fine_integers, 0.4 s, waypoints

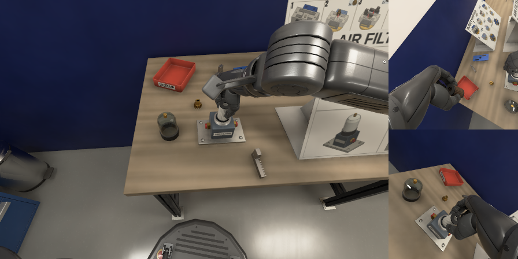R 449 -12 926, 1 2 -100, 88 48 2, 21, tips 15 28 124, 20 65 125, 4 64 125, -12 59 122, -28 61 109. L 542 199 1172, 0 0 -100, -86 50 0, 21, tips 15 -29 124, 22 -64 125, 4 -65 125, -13 -58 121, -28 -59 110. Base. Head 9 45. Camera 159 14 1244, 56 11 -82, 15 -99 -3
44898,-1233,92614,-16053,-26995,-373,2119,1530,2834,12399,2033,6540,12527,385,6367,12507,-1244,5931,12185,-2791,6115,10915,54195,19936,117178,-15651,27209,29,2071,1545,-2851,12383,2186,-6375,12543,449,-6469,12535,-1272,-5752,12128,-2785,-5901,10956,0,0,0,1559,7915

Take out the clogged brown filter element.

44824,-1244,91564,-16052,-26987,-362,631,1786,5429,11500,1984,4456,11743,429,5745,12285,-1245,5925,12187,-2785,6111,10916,54193,19925,117184,-15654,27214,24,595,1759,-5564,11380,2024,-4499,11845,503,-5369,12119,-1273,-5806,12128,-2779,-5898,10957,7,-14,0,1556,7908
